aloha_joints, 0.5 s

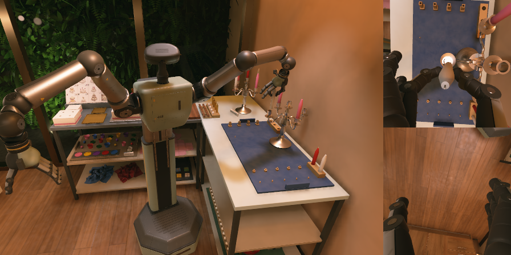R joints 149 17 122 83 40 61 68, 439 -631 360, 0 0 -100, 0 100 0, 126, tips 0 -75 145, 23 74 147, 0 74 147, -23 74 147. L joints 133 14 82 87 67 58 38, 226 692 405, -36 10 -93, 34 94 -3, 14, tips 0 17 144, 23 -78 145, 0 -15 146, -23 -78 145. Torso joints 776. Base. Camera 1221 -414 914, -78 40 -48, 45 89 1
[2.313, 0.250, 1.436, 1.523, 1.164, 1.014, 0.665, 0.11, 0.000, 0.017, 0.144, 0.023, -0.078, 0.145, 0.000, -0.015, 0.146, -0.023, -0.078, 0.145, 2.598, 0.296, 2.121, 1.445, 0.691, 1.061, 1.180, 1.00, 0.000, -0.075, 0.145, 0.023, 0.074, 0.147, 0.000, 0.074, 0.147, -0.023, 0.074, 0.147, 0.776, 0.000, 0.000, 0.000]

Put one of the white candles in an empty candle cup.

[2.316, 0.300, 1.456, 1.491, 1.169, 1.037, 0.663, 0.00, 0.000, -0.003, 0.134, 0.023, -0.077, 0.145, 0.000, 0.018, 0.128, -0.023, -0.078, 0.145, 2.597, 0.298, 2.122, 1.442, 0.691, 1.062, 1.180, 1.00, 0.000, -0.075, 0.145, 0.023, 0.074, 0.147, 0.000, 0.074, 0.147, -0.023, 0.074, 0.147, 0.776, 0.000, 0.000, 0.000]
